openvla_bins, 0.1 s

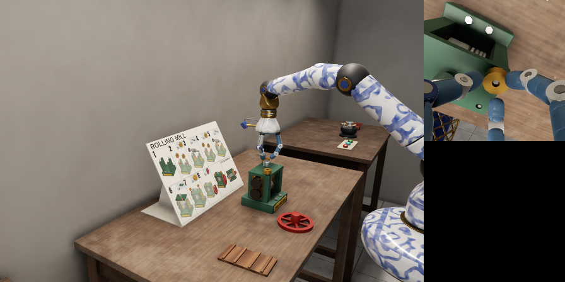R 209 55 1330, -2 97 23, 63 -17 76, 28, tips 0 -22 146, 18 11 146, -18 13 146. Base. Camera 1402, 1 -96 -28

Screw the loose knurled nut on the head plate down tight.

128 128 129 129 88 119 58 128 126 128 128 128 128 128 128 128 128 128 128
